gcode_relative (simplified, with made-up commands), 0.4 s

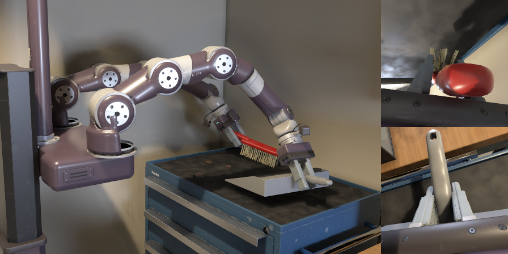R 544 -444 1029, -10 -62 -78, -99 13 2, 26. L 712 22 1037, 34 -51 -79, 94 23 25, 36. Camera -419 -1194 1435, 58 79 -21, 81 -59 2

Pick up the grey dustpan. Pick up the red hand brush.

T1 G91 G1 X-23.1 Y19.4 Z-1.8 A0.4 B-0.2 C-4.1 S0.1
T2 G91 G1 X-15.3 Y3.3 Z-8.4 A-3.6 B2.4 C3.0 S0.5
